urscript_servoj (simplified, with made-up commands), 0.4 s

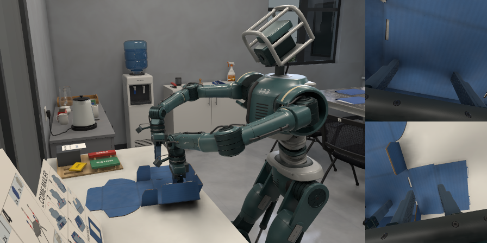R joints 85 40 -96 88 90 -72 48, 519 -170 81, 5 15 -99, 0 -99 -15, 45. L joints 79 16 -100 83 81 -76 69, 467 29 15, 0 0 -100, 0 -100 0, 100. Torso joints 404. Base. Camera 696 1235 635, -20 -94 -26, -98 21 -2
right: servoj([1.4844, 0.6911, -1.6783, 1.5343, 1.5750, -1.2571, 0.8376])
right: rq_move(152)
left: servoj([1.3752, 0.2717, -1.7408, 1.4423, 1.4101, -1.3294, 1.2076])
left: rq_move(24)
set_torso([0.404])
set_base([0.000, 0.000, 0.0000])

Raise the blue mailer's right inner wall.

right: servoj([1.4002, 0.8378, -1.7218, 1.5609, 1.5382, -1.2207, 0.7213])
left: servoj([1.3494, 0.2650, -1.7534, 1.4162, 1.3987, -1.3026, 1.1902])
set_torso([0.406])
set_base([0.000, 0.000, -0.0003])
